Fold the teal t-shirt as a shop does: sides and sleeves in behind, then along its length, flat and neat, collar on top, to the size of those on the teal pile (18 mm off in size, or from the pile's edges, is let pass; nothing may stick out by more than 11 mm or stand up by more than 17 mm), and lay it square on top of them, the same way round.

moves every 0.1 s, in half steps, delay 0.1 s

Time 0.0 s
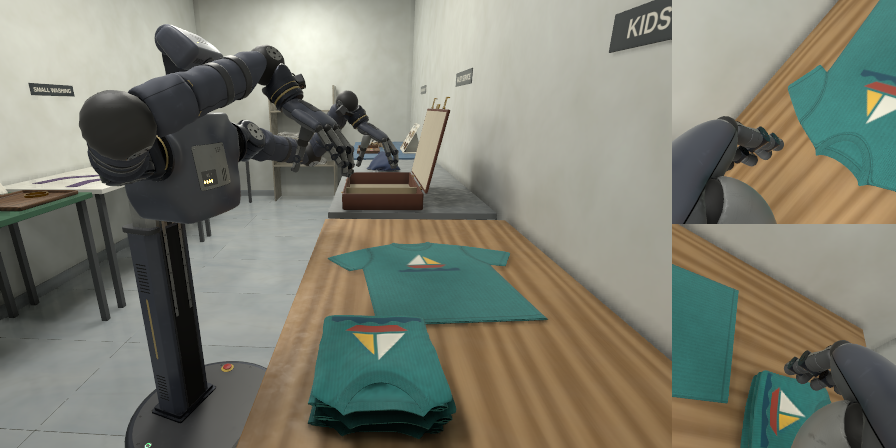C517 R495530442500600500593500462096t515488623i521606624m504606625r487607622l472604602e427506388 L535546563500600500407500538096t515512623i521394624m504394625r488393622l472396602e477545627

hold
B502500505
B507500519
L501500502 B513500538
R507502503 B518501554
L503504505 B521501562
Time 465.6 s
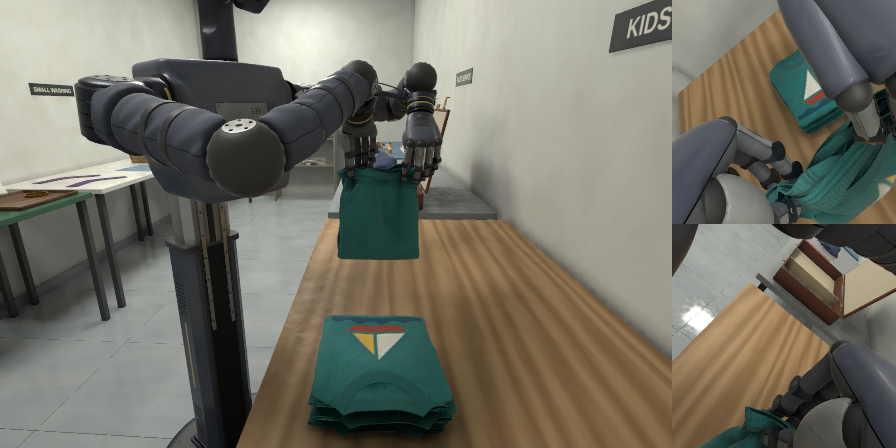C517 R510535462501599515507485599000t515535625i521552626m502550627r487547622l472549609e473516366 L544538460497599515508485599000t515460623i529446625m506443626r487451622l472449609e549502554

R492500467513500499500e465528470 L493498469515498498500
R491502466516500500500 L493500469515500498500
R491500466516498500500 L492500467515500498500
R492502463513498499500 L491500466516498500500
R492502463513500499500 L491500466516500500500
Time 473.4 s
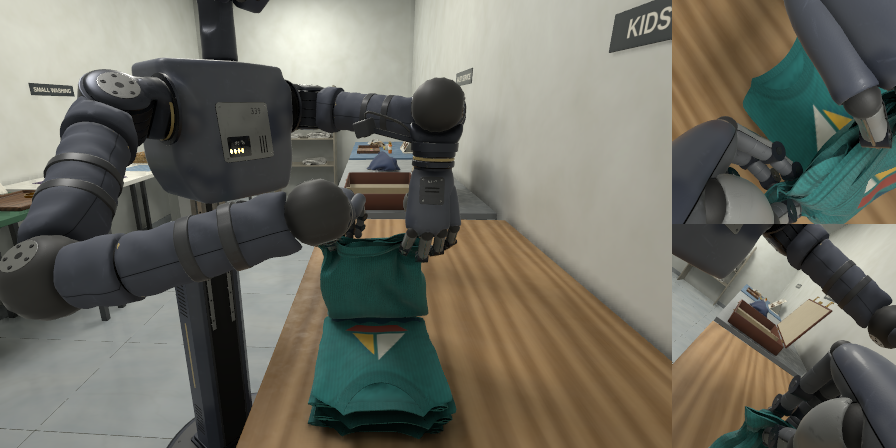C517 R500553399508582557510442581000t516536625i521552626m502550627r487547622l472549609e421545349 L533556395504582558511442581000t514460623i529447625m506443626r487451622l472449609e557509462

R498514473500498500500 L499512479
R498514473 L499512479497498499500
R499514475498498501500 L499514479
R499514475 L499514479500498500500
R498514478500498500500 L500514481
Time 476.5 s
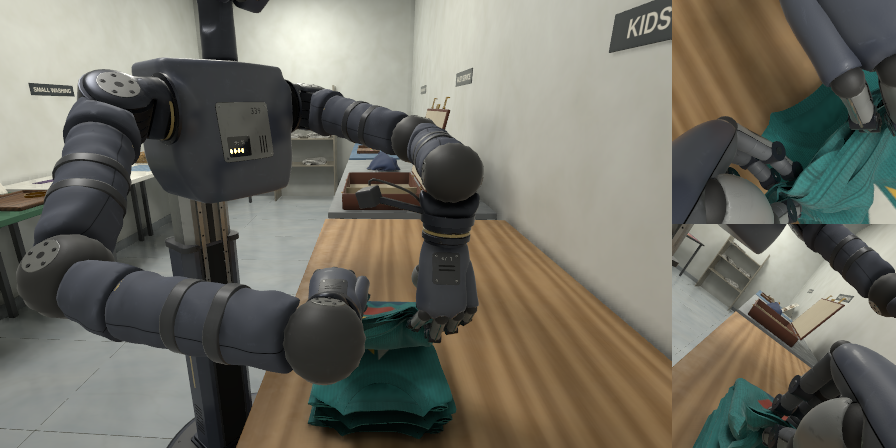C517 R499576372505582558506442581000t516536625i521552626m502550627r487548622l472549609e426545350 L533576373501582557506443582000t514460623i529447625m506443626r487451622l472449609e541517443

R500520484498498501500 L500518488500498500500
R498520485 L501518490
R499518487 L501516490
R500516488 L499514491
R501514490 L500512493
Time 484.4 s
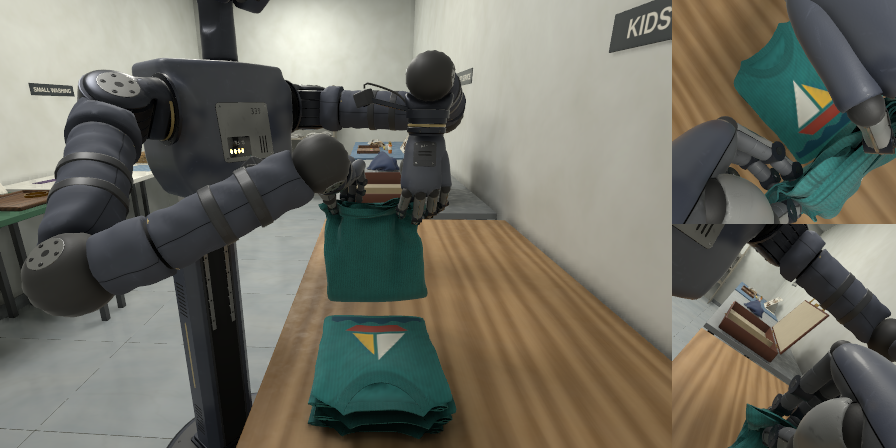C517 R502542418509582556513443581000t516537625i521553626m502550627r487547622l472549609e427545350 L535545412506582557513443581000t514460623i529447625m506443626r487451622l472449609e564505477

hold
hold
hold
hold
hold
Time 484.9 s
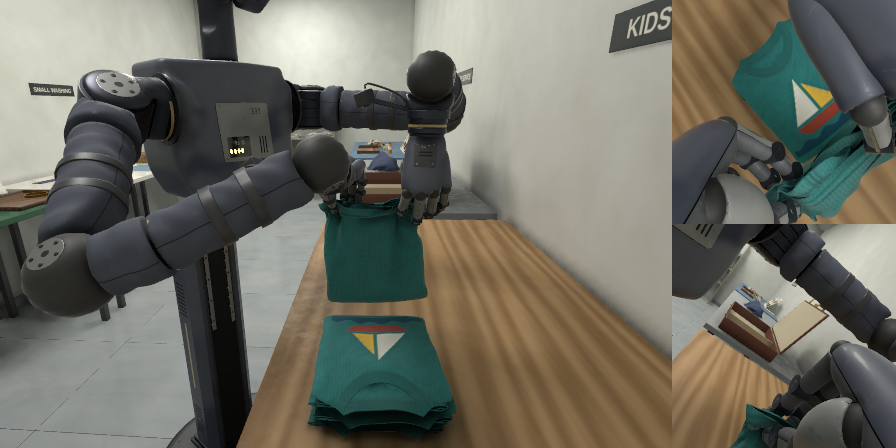C517 R502542418509582556513443581000t516537625i521553626m502550627r487547622l472549609e427545350 L535545412506582557513442581000t514460623i529447625m506443626r487451622l472449609e564505477

hold
hold
hold
hold
R498502497 L499502498
R499506494 L499504494
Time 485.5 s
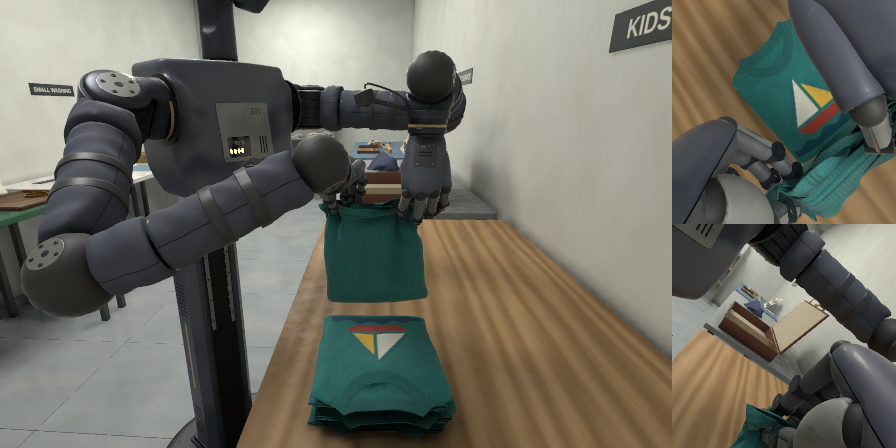C517 R502543418509582556513443581000t516537625i521553626m502550627r487547622l472549609e427545350 L535545412506582557513442581000t514460623i529447625m506443626r487451622l472449609e564505477

R498508489e492496495 L499508491
R498508489 L500508488
R497508488 L500508488
R497510488 L498508489
R499512487500498500500 L497510488
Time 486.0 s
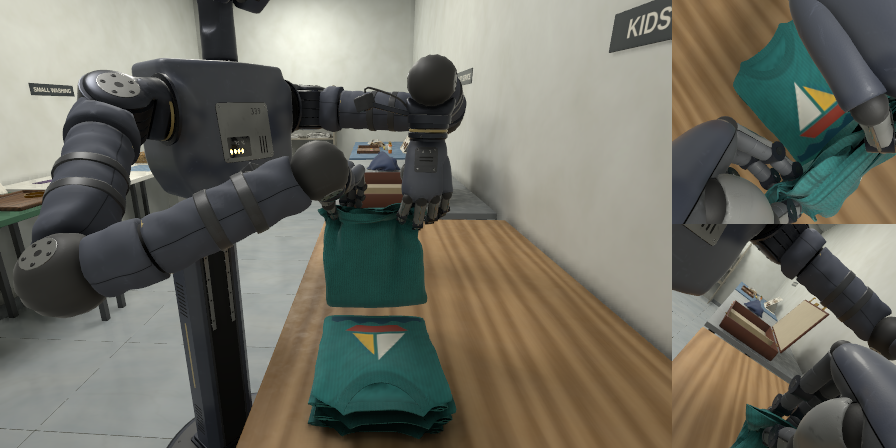C517 R501544416510582556513443581000t516537625i521553626m502550627r487547622l472549609e426545349 L535547410506582557513442581000t514460623i529447625m506443626r487451622l472449609e563506475

R498512485 L498510485500498500500
R499510482 L500510484
R499510482 L500510484
R499510482 L500512484
R497512480 L497512483
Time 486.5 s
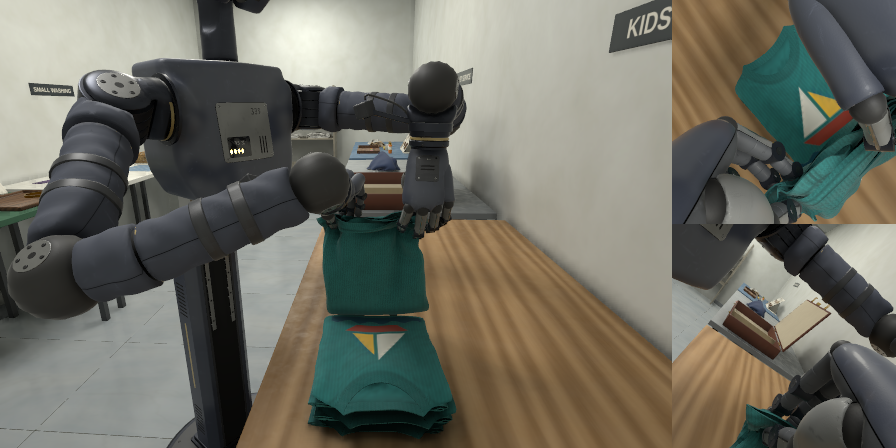C517 R501547411509582557512443581000t516537625i521553626m502550627r487547622l472549609e424545349 L534550406505582558512442581000t514460623i529447625m506443626r487451622l472449609e562507472

R496512479500498500500 L497510480498498501500
R498512478 L497510480
R498512478 L497510480
R498512478 L499512479
R498512478500498500500 L499512479
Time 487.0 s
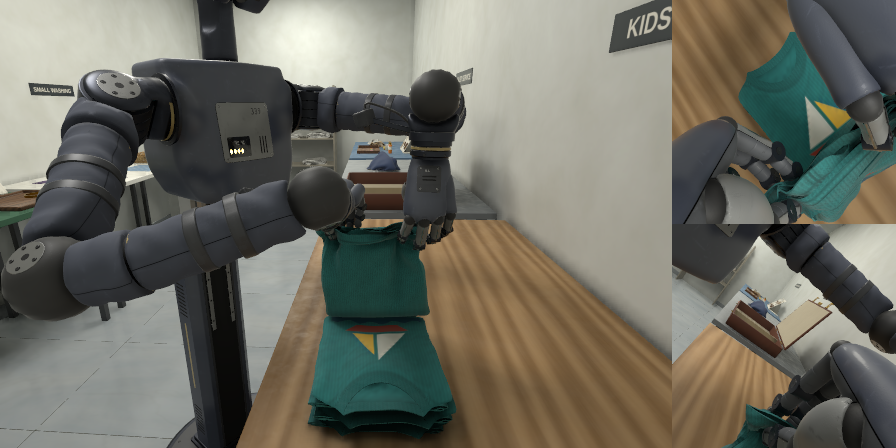C517 R501551406509582557511443581000t516537625i521553626m502550627r487547622l472549609e422546349 L534553401504582557512443581000t514460623i529447625m506443626r487451622l472449609e560508468

R498512478 L499512479500498500500
R498512478 L499512479
R498512478500498500500 L499512479500498500500
R498512478 L497512480
R498512478498498501500 L500512481499498498500
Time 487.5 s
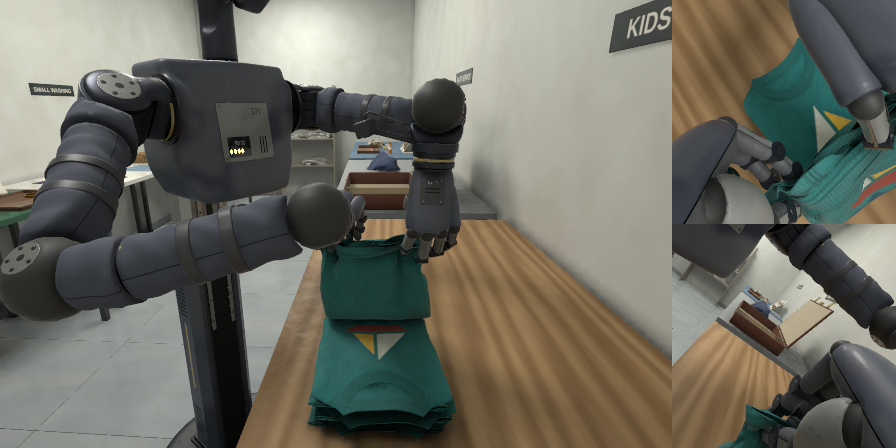C517 R500554400508582557510442581000t516537625i521553626m502550627r487547622l472549609e421546349 L533556395504582557511443581000t514460623i529447625m506443626r487451622l472449609e557510463

R498514478 L499512479
R500514477500498500500 L499514479500498500500
R498514478 L499514479
R498516478 L500514481
R498516478 L500514481500498500500
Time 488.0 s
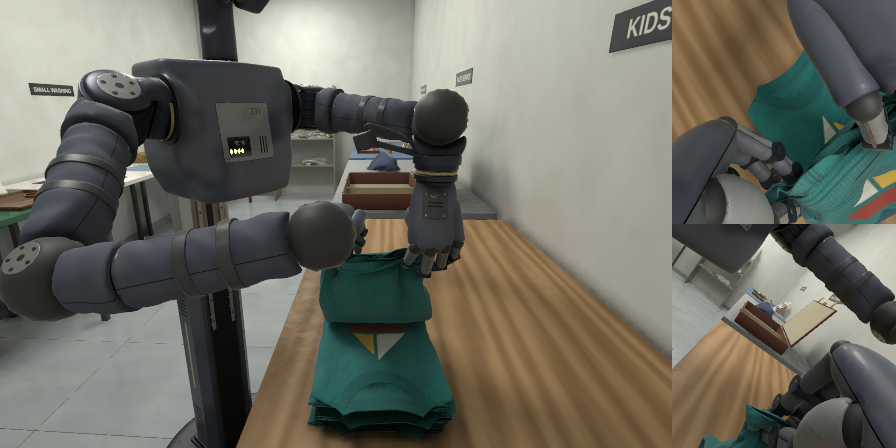C517 R500558393507582557509442581000t516537625i521553626m502550627r487547622l472549609e421546349 L533560389503582557509443581000t514460623i529447625m506443626r487451622l472449609e554511457

R499516479498498501500 L499514482
R499516479 L499516482
R500516481 L499516482
R499518482e501496497 L499516482
R499518482500498500500e501496497 L500514484500498500500
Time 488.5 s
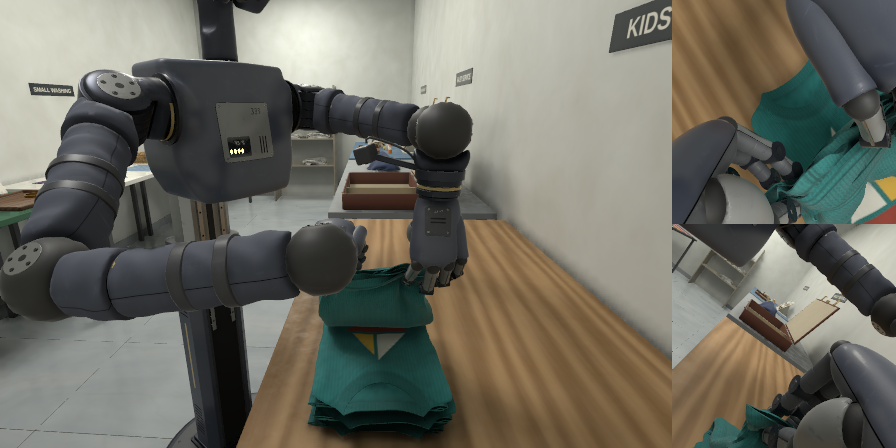C517 R500562388506582557508443582000t516537625i521553626m502550627r487547622l472549609e422546349 L533564384502582557509443581000t514460623i529447625m506443626r487451622l472449609e551513454

R499516482 L501514486e491500489
R500516484 L501514486e491498489
R499516487 L501514486
R499516487 L500516488
R499514487500498500500 L500514488499498498500
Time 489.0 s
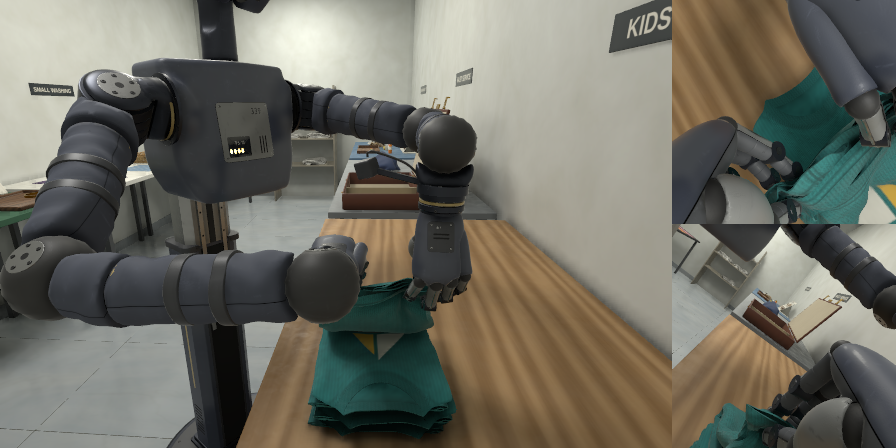C517 R499567383505582557507443582000t516537625i521553626m502550627r487547622l472549609e422546349 L533568380502582558508443581000t514460623i529447625m506443626r487451622l472449609e548514450

R500514488 L500514488
R501514490 L501512490
R500514488 L500512493
R498512489 L500512493
R499512491 L500512493
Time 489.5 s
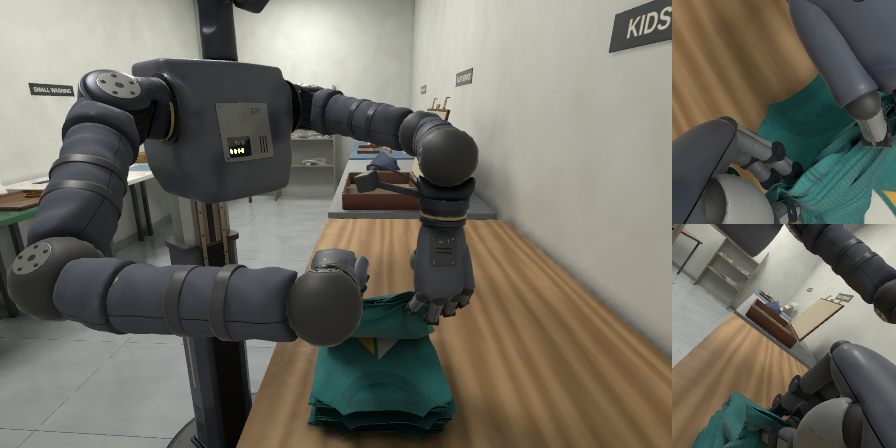C517 R500571380505582557507443582000t516537625i521553626m502550627r487547622l472549609e424546350 L533572377502582557507443582000t514460623i529447625m506443626r487451622l472449609e546515448

R500510493 L500510493
R500508496 L499508494500498500500
R499504498
hold
R500500500
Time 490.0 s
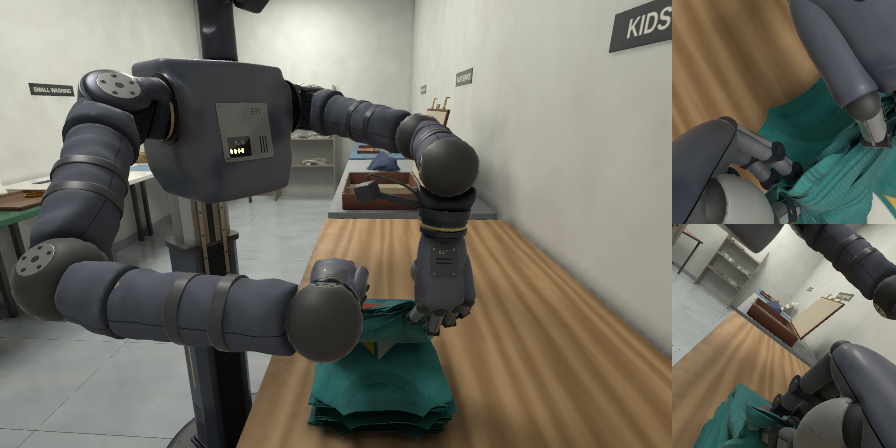C517 R499573378505582557507443582000t516537625i521553626m502550627r487547622l472549609e424546350 L533574376501582557506443582000t514460623i529447625m506443626r487451622l472449609e544516446

hold
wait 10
L500500500501500502500
hold
L500500500
hold
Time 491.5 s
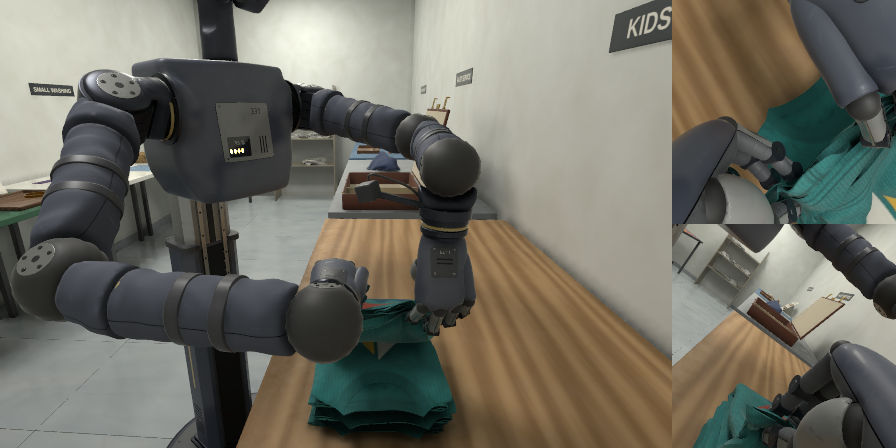C517 R499573378505582557507443582000t516537625i521553626m502550627r487547622l472549609e424546350 L533574376501582558506443582000t514460623i529447625m506443626r487451622l472449609e544516446

R499502498500498500500 L501502497
R499506494 L500506496
R499510491 L500508493
R500510488 L499510491
R500512488 L501512490
R500514488 L501514490
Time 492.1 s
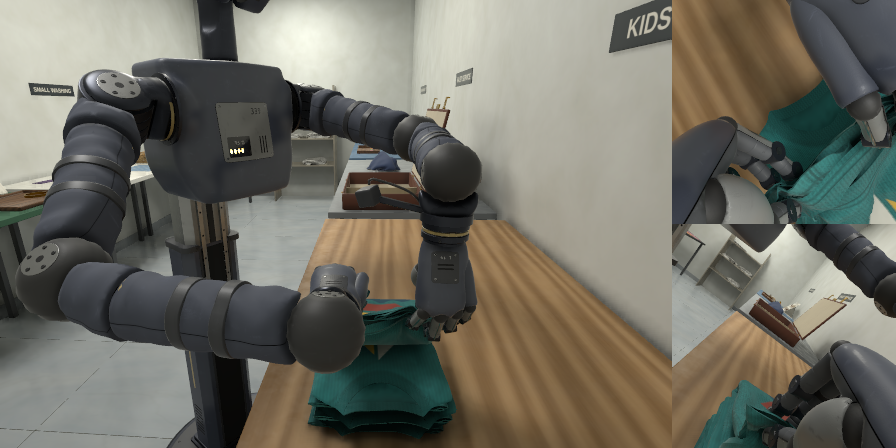C517 R499575377504582557506443582000t516537625i521553626m502550627r487547622l472549609e425546350 L533576374501582558506443582000t514460623i529447625m506443626r487451622l472449609e543517445

R498516489 L499514491
R498516489500498500500 L499514491500498500500
R498518489 L501516490
R499518491 L499518491
R500518493 L500518493
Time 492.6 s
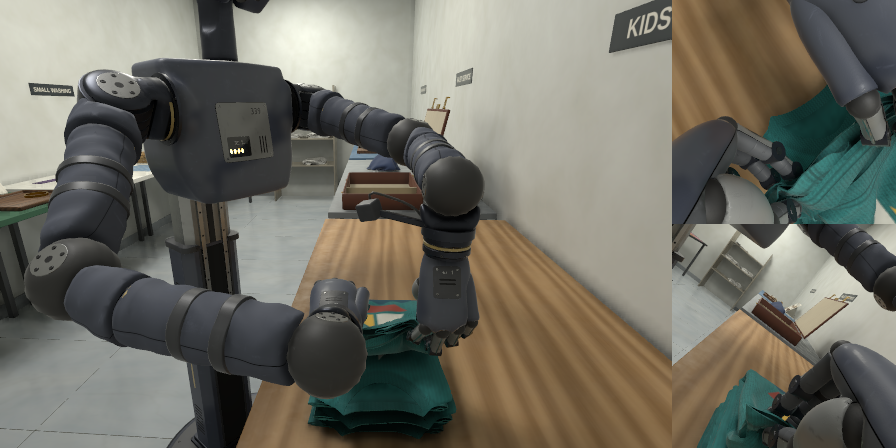C517 R499579373504582557505442582000t516537625i521553626m502550627r487548622l472549609e427547351 L533580371500582558505442582000t514460623i529447625m506443626r487451622l472449609e539518442

R499518494 L501516495
R499518494 L500516496
R500520496 L500516496
R501518497 L500516496
R501516497 L501516497
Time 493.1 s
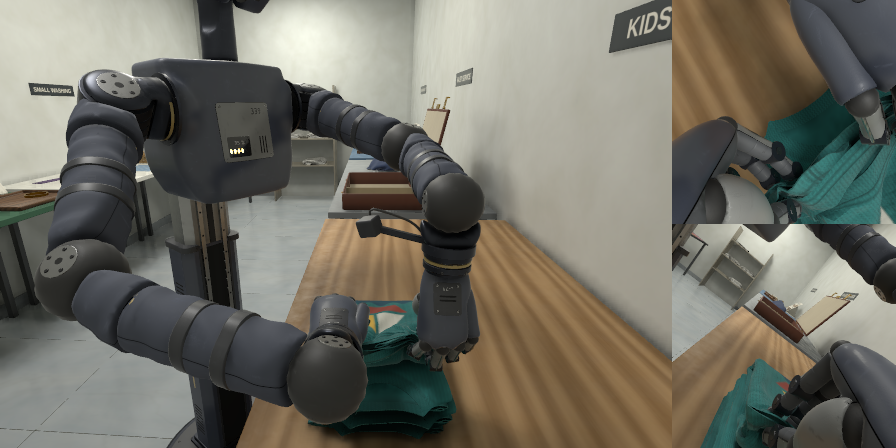C517 R499585372504582557505442582000t516536625i521552626m502550627r487548622l472549609e429548352 L533585370500582558505442582000t514460623i529447625m506443626r487451622l472449609e536521440

R499514498 L499512498
R499512498 L500510500
L500506500
hold
hold
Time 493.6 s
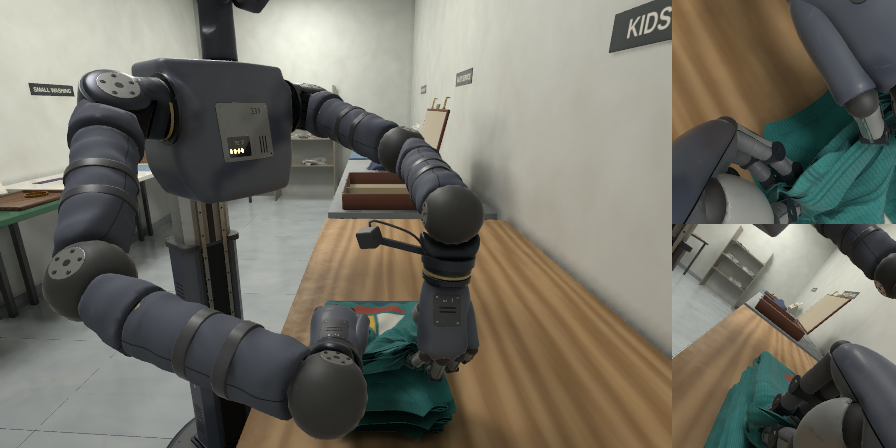C517 R499587371504582557505442582000t516536625i521552626m502550627r487548622l472549609e430548353 L533588369500582558505442582000t514460623i529447625m506443626r487451622l472449609e535522439

hold
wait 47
R500502500498498501500t504536482i498479490m503488493r500501500l500501500 L501500497497498499500t505468484i491514494m499512495r500499500l500499500
R501502497496498500500t501521491i499492495m502498496r500508500l498507501 L501500497496498500500t503484492i492506496m499504497r500492500l500494500
R500502496494500501500t500499498i500509500m501510498r500515500l499515501 L501502497494500501500t502505500i493493500m499494499r500487500l499485500
R500502496494502501500t499489500i500514500m503515499r500514500l500517500 L501502497493500500500t502514501i497489500m500490499r500486500l500483500
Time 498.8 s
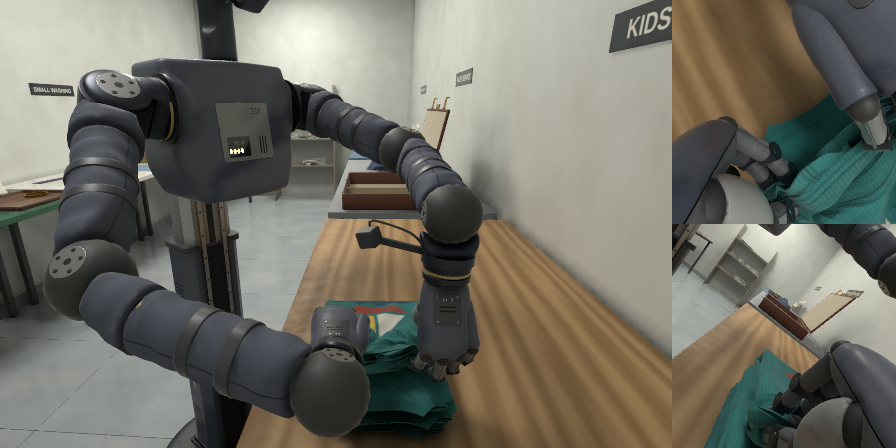C517 R499588371503583556504444583001t516538624i521555626m502553626r487552622l471553610e430548353 L533588369500583556505444583002t513460623i524443625m504442626r487447622l472446609e535522440

R499502498494500501500t499487500i500513499m502514499r501508499l501511499 L500502496493500500500t502515502i498489500m500490500r501492499l501488500
R499502498493500500500t499489501i500509499r501507499l501506499 L500502496494500501500t501513501i498491500r500493500l501494500
R500500496t500497500i500503499m501503500l501504499 L498502497494500501500t500504500i499497500m500498500
R500500496496500500500i500499500 L498500497496500500500i500501500m500501500r500497500
R501500495493500500500i500499500m500499500 L499500494493500500500t500498500
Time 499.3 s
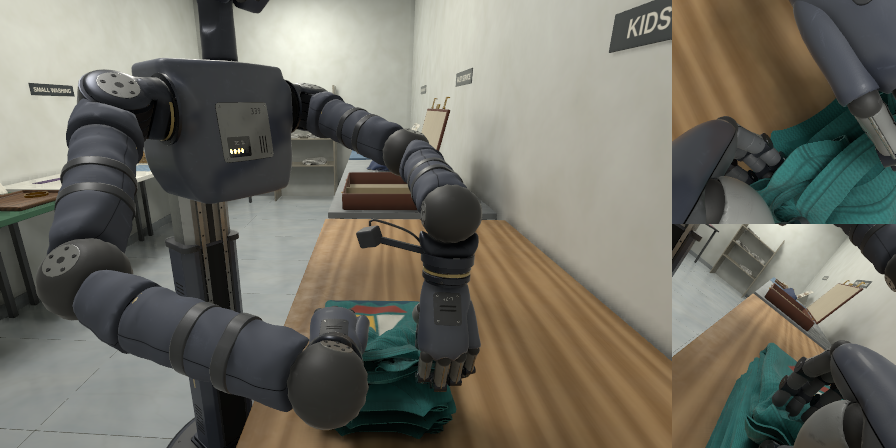C517 R499588369503586551505449586028t515525624i521568625m504568625r488567621l472570609e429547352 L532588367499586550505450586029t515475624i521431625m504432625r487432622l472430609e538523442

R500500493491500501500 L499500491493500500500t500495500i500501500r500504500l500504500
R499500491491500501500 L499500491493500500500t501490498i500503499m500501499
R498500489493500500500e497488490 L499500491491500501500t501487497i500505499m500503499r500504500l500504500
R498500489493500500500t500503500i500499500r500495500l500495500 L501500490491500501500t500493498i500503499
R500498488491500501500t501508498i500497499m500498499 L501500490493500500500t500499500m500501500l500502500
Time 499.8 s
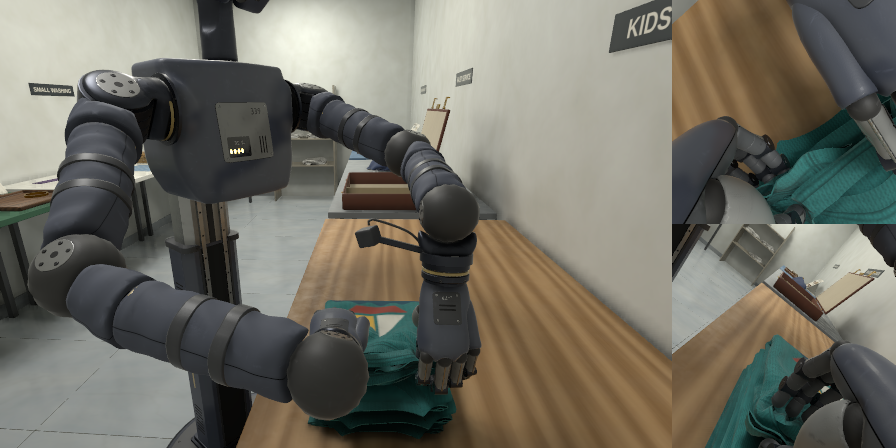C517 R499589367503589545505455589027t515526624i521568625m504568625r488568621l472570609e429546350 L532589365499590545505456589014t516464622i521436624m504434624r488437622l472434610e539524443

R499500491491500501500t501512497i500494499m500497499 L498500489493500500500t499503501i500499500r500501500
R499500491493500500500t501509498i500496499l500498500 L498500489491500501500t500504502i500498501
R499500491494500501500t500503500r500499500 L499500491491500501500r500501500l500501500
R500500488494500501500t499498501i500501500r500498500l500498500 L499500491494500501500m500500501r500501500
R500500488491500501500t499497501i500501501 L499500491494500501500i500501500r500502500l500501500e503496501
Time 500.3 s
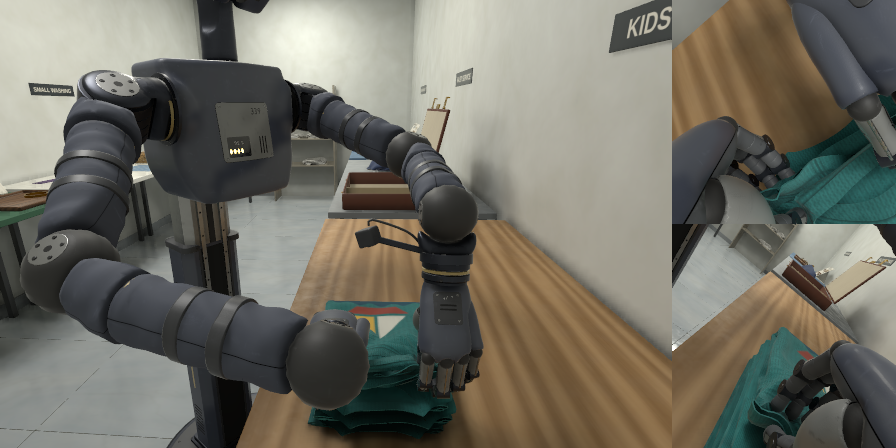C517 R499589364502593538505462592014t516535623i521563624m504565624r488563621l472564609e428543349 L532589362499593538505462593020t516469624i521434625m504435625r488438622l472436609e539525444

R499500491491500501500t499497501i500501501m500499501r500498500l500498500 L499500491491500501500l500501500
R499500494t500497501i500501501r500498500 Lt499500500m500501500r500502500l500502500
Rr500498500 L499500498
Rm500499500r500498500l500499500
Rl500498500
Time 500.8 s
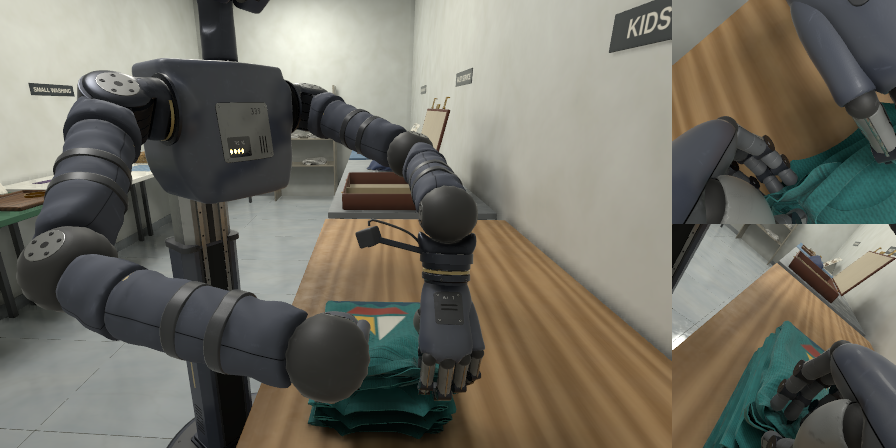C517 R499589362502594534506466594018t516532624i521565625m504564625r488560621l472562609e428543348 L532589360499594534505466594019t515469624i521435625m504435625r488440622l472438609e540525445

hold
Rt500499500
hold
L502500499
R500502496497500499500 L501500495497500499500
R499502491495500499500 L499502491496500500500
R500502488493500500500t500498500i500501500m500502500r500502500l500503501 L498502489494500501500
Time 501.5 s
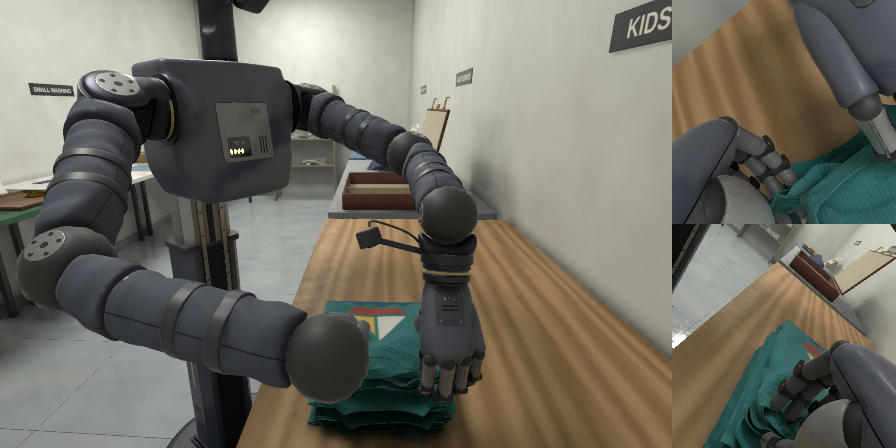C517 R499589361502594533505467594019t515531624i521565625m504564625r488559621l472560609e428543348 L532589359499594533505467594019t515469624i521435625m504435625r488440622l472439609e540525445

R500502488494500501500t500496500i500503500m500504500r500509500l500509500 L498502489493500500500
R500502488494500501500t500496501m500504500 L500502488493500500500
R498502489494500501500m500503500l500506500 L500504488494500501500
R498502489496500500500r500503500 L500502488496500500500
R500502488497500499500r500502500 L498500489
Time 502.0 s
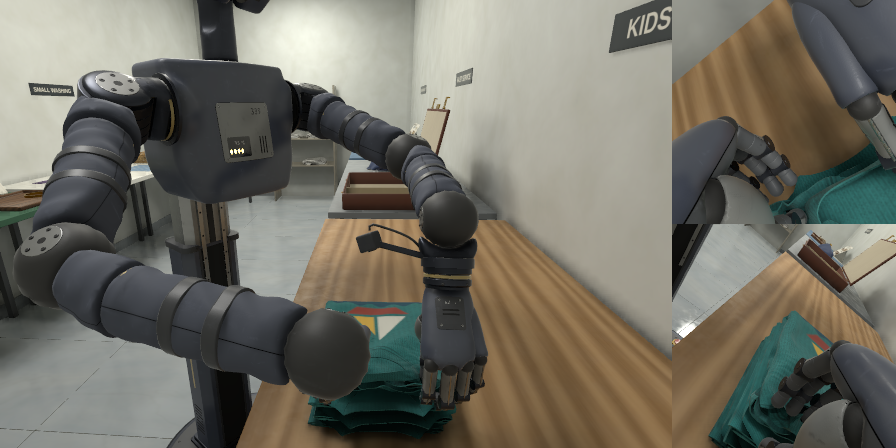C517 R498590358502596528506472596027t515526625i521567625m504569625r488568621l472570609e428541347 L532590356498596527506473596019t515469624i521435625m504436625r488440622l472439609e539526444

R500502488497500499500m500499500r500501500 L500500488497500499500t500502500r500497500l500498500
R500502488r500499500 L499500487t500506500i500498500m500497500r500492500l500492500
R498500489497500499500 L498502489497500499500t500506500
R498500489496500500500m500498500 L498500489t500505500r500495500
R500500488 L500502488498500501500
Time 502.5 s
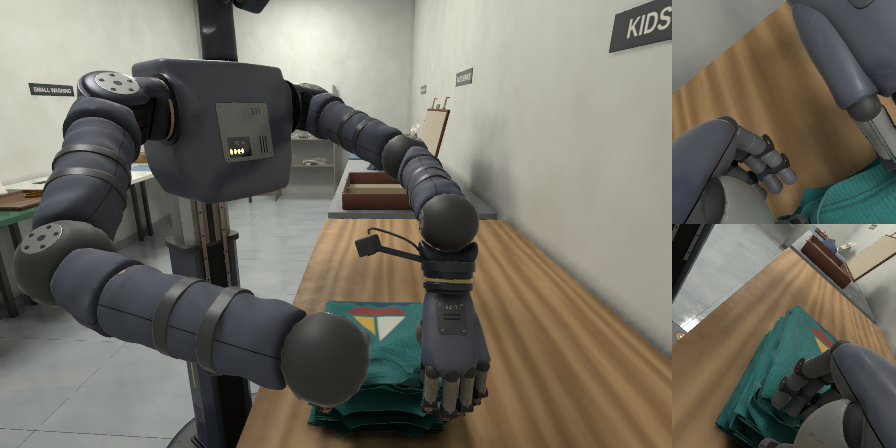C517 R498590354502597525506475597027t515526625i521567625m504568625r488568621l472570609e428540347 L532590353498597525505475597028t515475624i521433625m504433625r488433622l472431610e537526442

R500502488498500501500 L500500488497500502500
R500502488498500501500 L500502488t501500500
R500500488 L500500488497500499500t501499500
R498500489497500499500 L498500489t500498500
R498500489 L499500491497500499500
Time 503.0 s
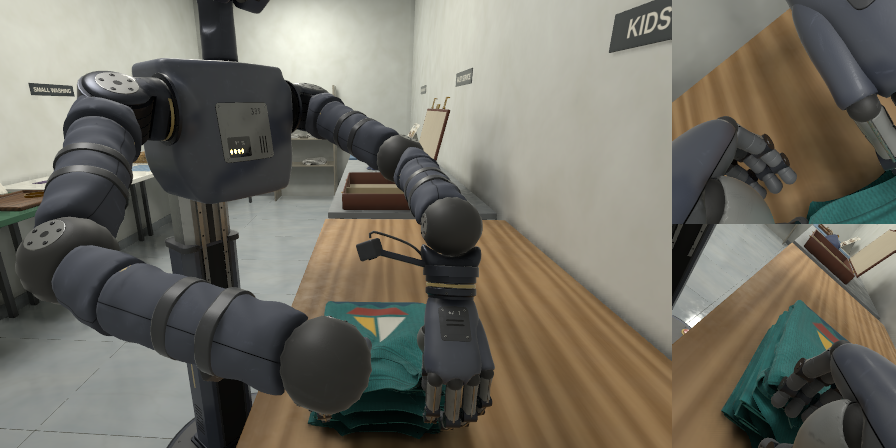C517 R498590351502597523506477597026t515526625i521567625m504567625r488568621l472570609e430539347 L531590349498597523506477597028t515475624i521433625m504433625r488432622l472431610e534526440

L499500494
Lt500499500
hold
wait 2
R498496497498500501500 L500496496
R498492492 L500492493
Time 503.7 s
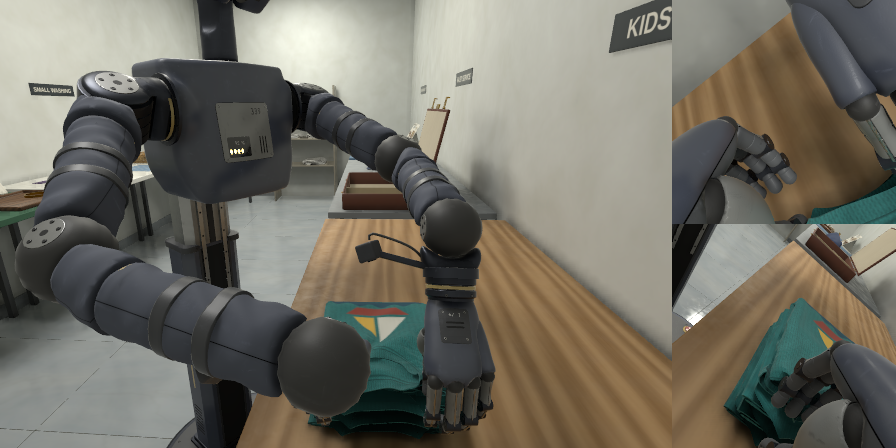C517 R498590350502597523506477597026t515526625i521567625m504567625r488568621l472570609e430539347 L531590348498597523506478597026t515474624i521433625m504433625r488432622l472431610e533526439

R499490491 L498490489497500499500
R501492490497500499500 L498490489
R501492490 L499490491498500501500
R499490491 L500490493498500501500
R499480494497500499500 L500482496497500499500
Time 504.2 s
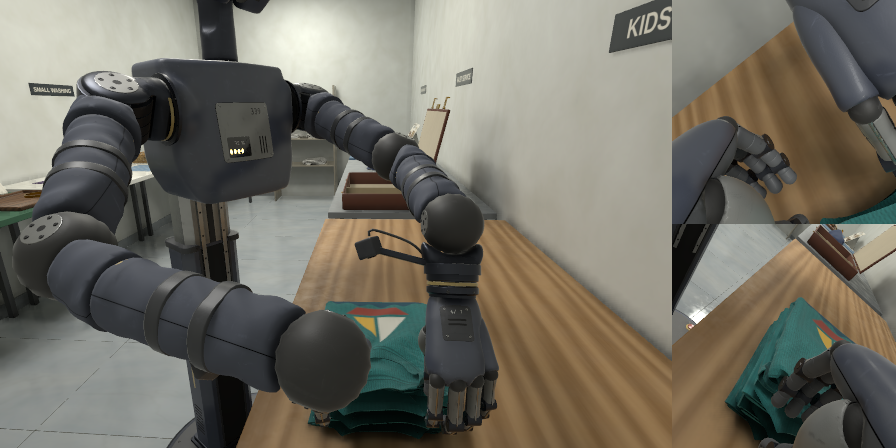C517 R498588348502598521506479598026t515526625i521567625m504567625r488568621l472570609e430537346 L531588346498598521506479598026t515474624i521433625m504433625r488432622l472431610e531524437

R498470497496500500500 L498472497496500500500
R499466498496500500500 L499466498496500500500e520476509
R500466500496500500500 L500464500496500500500e521470508
R502466499496500500500 L500464500496500500500e520476509
R501466497496500500500 L500466500496500500500
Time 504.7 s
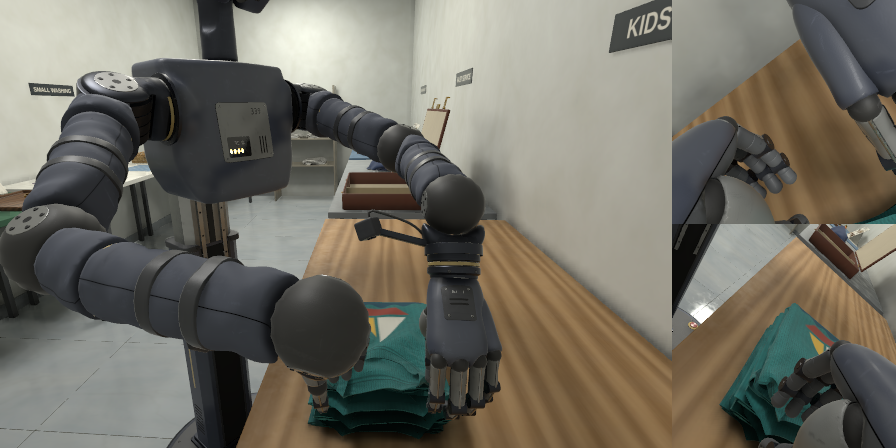C517 R498580347501598517506483598026t515526625i521567625m504567625r488568621l472570609e428534344 L531580345498598517506483598026t515474624i521433625m504433625r488432622l472431610e536519439

R499466498496500500500 L499468498496500500500
R500466500496500500500 L500466500496500500500
R499476498 L502472511
R498488497498502501500 L502480522497500499500
R497494495 L504482530
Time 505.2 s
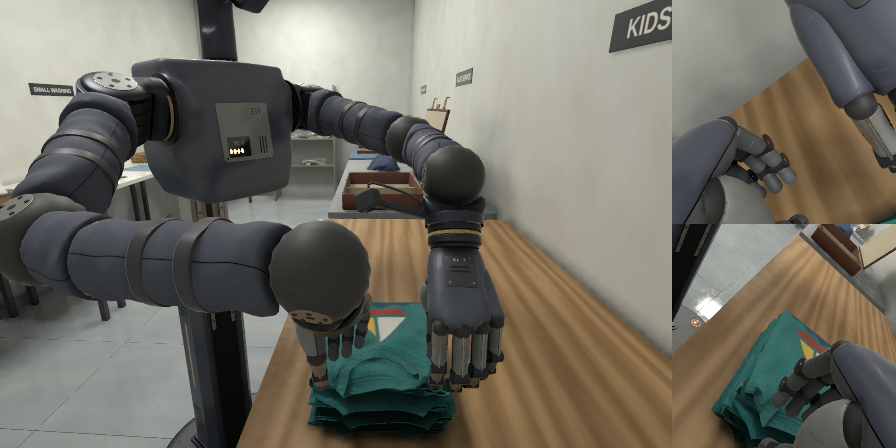C517 R498573346501599514506486599026t515526625i521567625m504567625r488568621l472570609e427532343 L531572345498599514506486599026t515474624i521433625m504433625r488432622l472431610e539517442

R499492494 L505478535497502499500
R496490493498500501500 L503474540496502500500
R496490493497502499500 L504472545
R495490491 L504472549497500499500
R495490491498502501500e494488494 L504474549497500499500
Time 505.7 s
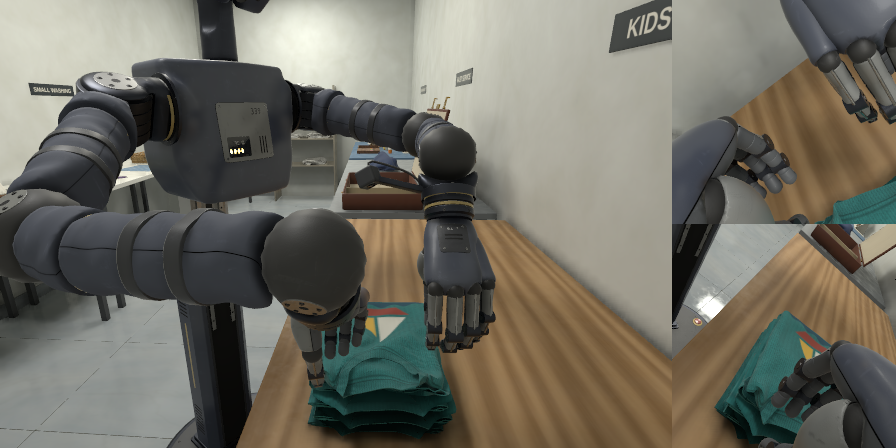C517 R497571344501599513507487599026t515526625i521567625m504567625r488568621l472570609e426531342 L532566355498599511506489599026t515474624i521433625m504433625r488432622l472431610e549515452

R495490491498502501500 L504476553497500499500
R495488491 L506476557497500499500
R493488492497502499500 L506478560497500499500
R493488492 L505482562497500499500
R493490492497502499500 L504488565496500498500
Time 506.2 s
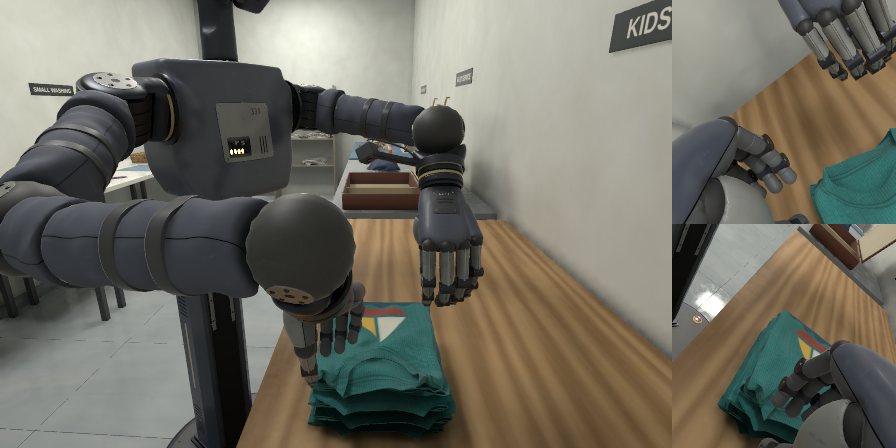C517 R495568342501599510509489599026t515526625i521567625m504567625r488568621l472570609e424528341 L534559371500600507506493600026t515474624i521433625m504433625r488432622l472431610e560514470

R492490491498502501500 L505494567497500499500
R492488491498502501500 L505498567498502501500
R493488492498502501500 L507500569498502501500
R493490492497502499500 L505500570
R493492492497502499500 L505500570498502501500
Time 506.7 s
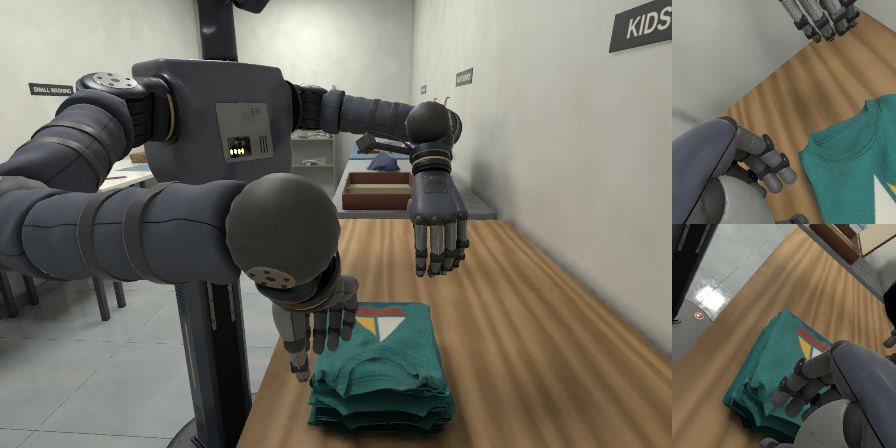C517 R493565339501600509511491599026t515526625i521567625m504567625r488568621l472570609e423527340 L535558387501600504507496600026t515474624i521433625m504433625r488432622l472431610e564514484

R493492492497502499500 L505500570
R491492494498502501500 L506500571
R491492494498504501500 L505500570500500500500
R492494495496504500500 L505500570498502501500
R492494495 L504500568
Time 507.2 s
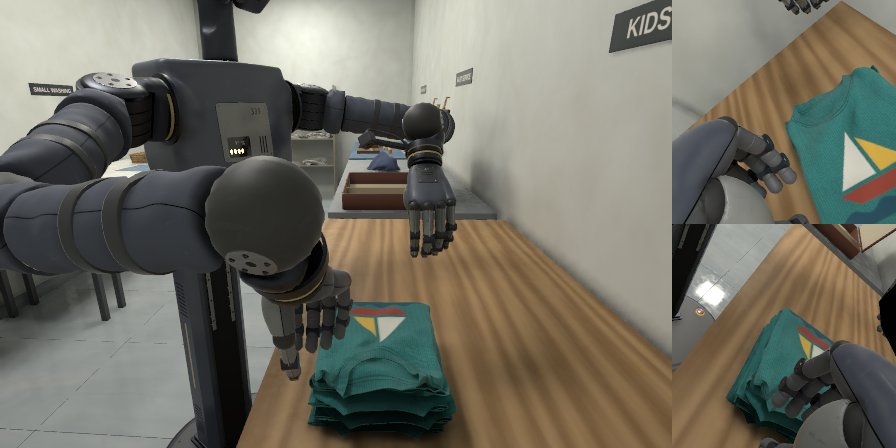C517 R491563337501600507513493599026t515526625i521567625m504567625r488568621l472570609e420526339 L536558406500600503507497600026t515474624i521433625m504433625r488432622l472431610e566514504

R491494496496502500500 L504500565
R491494496496504500500 L505500562500500500500e490482569
R489496497 L504500561497502499500e485484568
R489496497498502501500 L502500557
R490496499497502502500 L503500555
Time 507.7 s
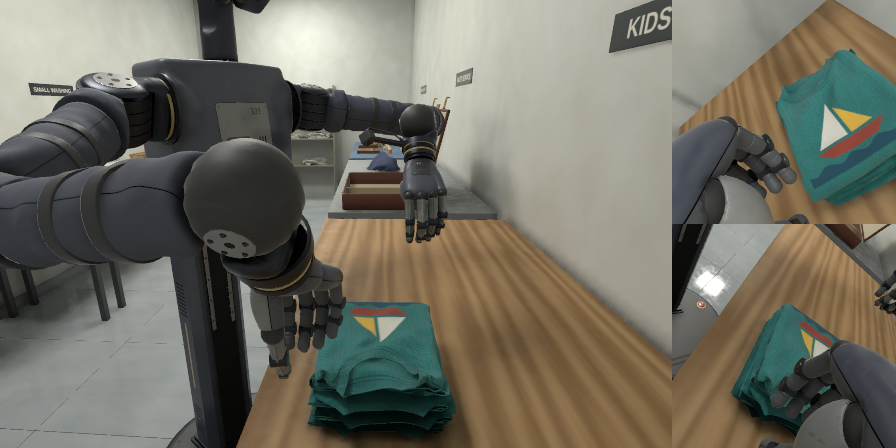C517 R489561336501600503516497599026t515526625i521567625m504567625r488568621l472570609e417525338 L538558425501600500509500600026t515474624i521433625m504433625r488432622l472431610e563511527

R492498498496502500500 L505500551
R492498498497502499500 L504500545
R493498500498502501500 L503500540
R495498499498502501500 L502500534498500501500
L501500521
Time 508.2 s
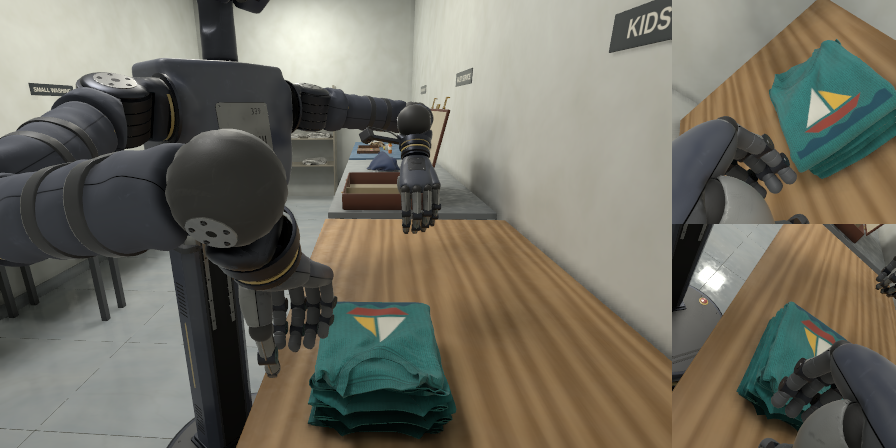C517 R487561336500600501518499598026t515526625i521567625m504567625r488568621l472570609e414524338 L539558436501600500509500600026t515474624i521433625m504433625r488432622l472431610e558509538

hold
hold
hold
hold
L489500490
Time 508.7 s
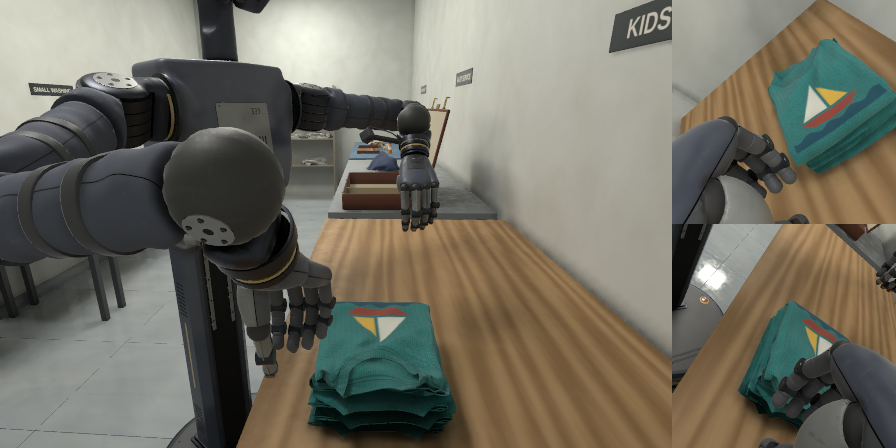C517 R486561335500600500518500598026t515526625i521567625m504567625r488568621l472570609e414524338 L539558438500600499509501600026t515474624i521433625m504433625r488432622l472431610e557509541

L479502480
L469506472501502502500
L466508467
L461508463501500502500
L458510462499500503500
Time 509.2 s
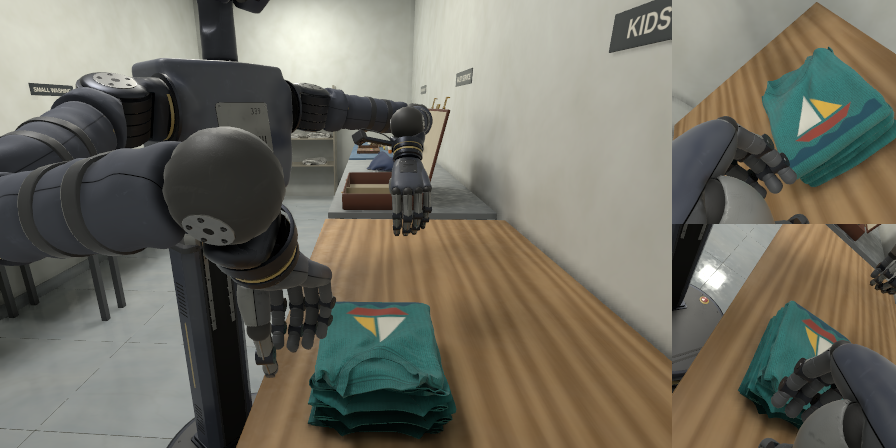C517 R486561335500600500518500598026t515526625i521567625m504567625r488568621l472570609e414524338 L532559432499600500510500600026t515474624i521433625m504433625r488432622l472431610e561512531

L456514461499500503500
L455518460499500503500e513518433
L453520458499500503500
L454522455499500503500
L453524458500500504500
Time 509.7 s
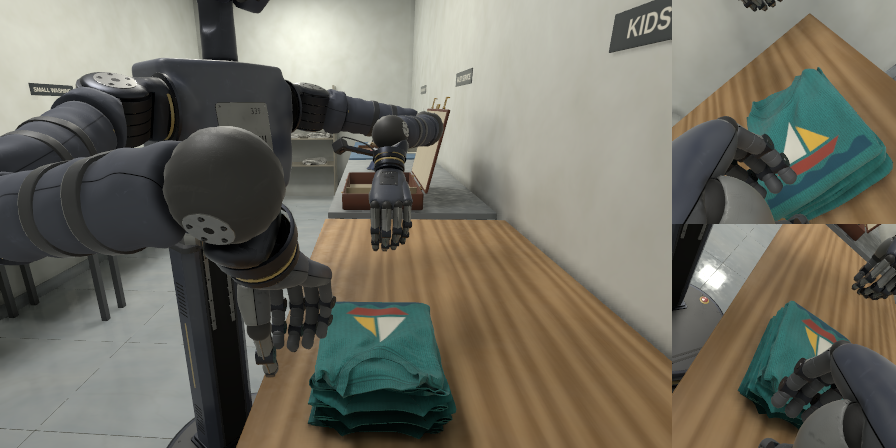C517 R486561335500600500518500598026t515526625i521567625m504567625r488568621l472570609e414524338 L521563422497600500510500600026t515474624i521433625m504433625r488432622l472431610e564517517

L455524460
L457526460499498503500
L459530464
L461532467499498503500
L465534470
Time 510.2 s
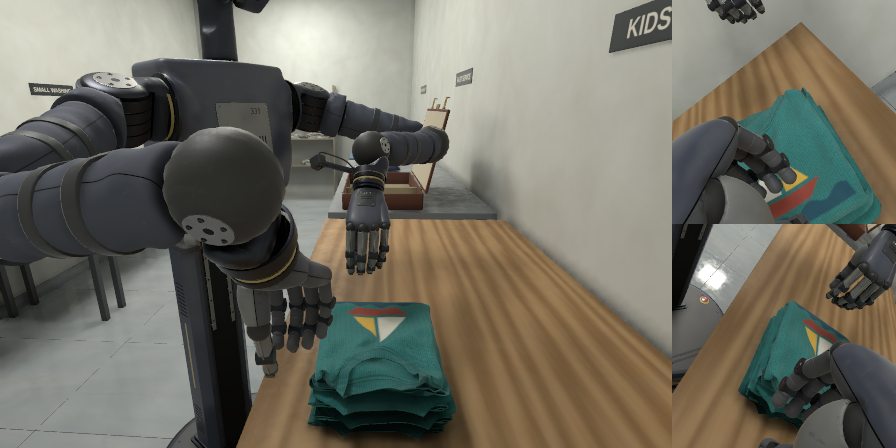C517 R486561335500600500518500598026t515526625i521567625m504567625r488568621l472570609e414524338 L509570411494600500509500600026t515474624i521433625m504433625r488432622l472431610e563526500

L469534472501500502500
L471532475501500502500
L476528480
L481524484498498501500
L489518490
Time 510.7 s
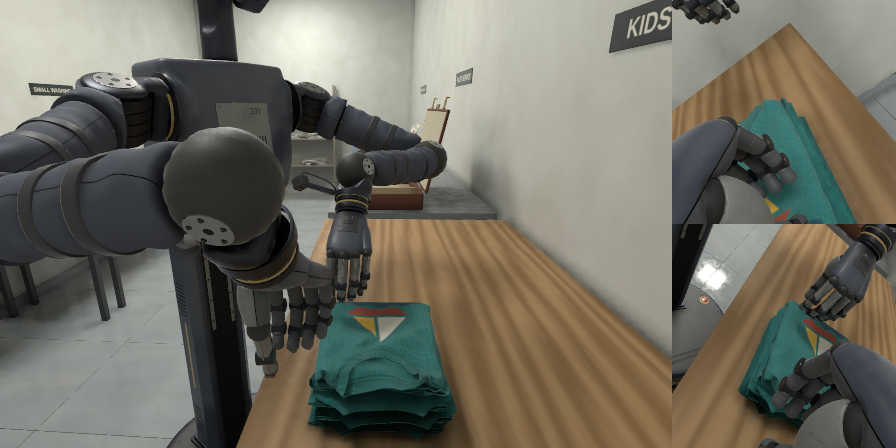C517 R486561335500600500518500598026t515526625i521567625m504567625r488568621l472570609e414524338 L500580404492600501508500600026t515474624i521433625m504433625r488432622l472431610e559535489

L496516498e498504497
L500514500
L500514500
L500516500
L500516500
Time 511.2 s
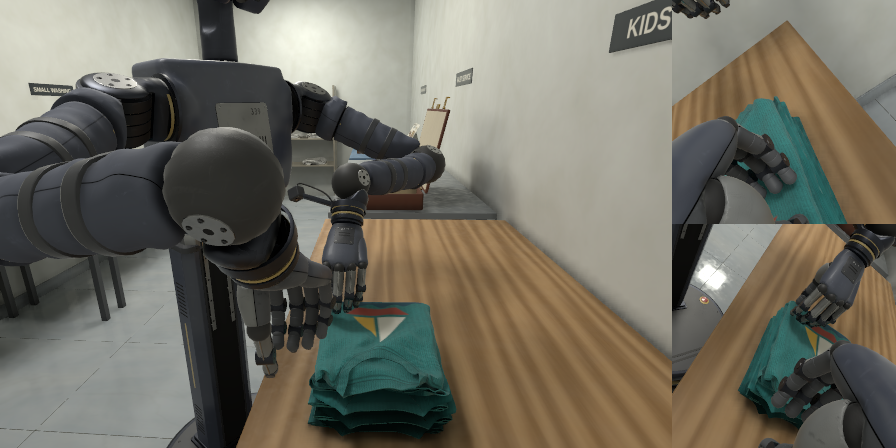C517 R486561335500600500518500598026t515526625i521567625m504567625r488568621l472570609e414524338 L499584403492600500508500600026t515474624i521433625m504433625r488432622l472431610e558537489

L500516500
L498516501
L498516501
L500514500
L500514500
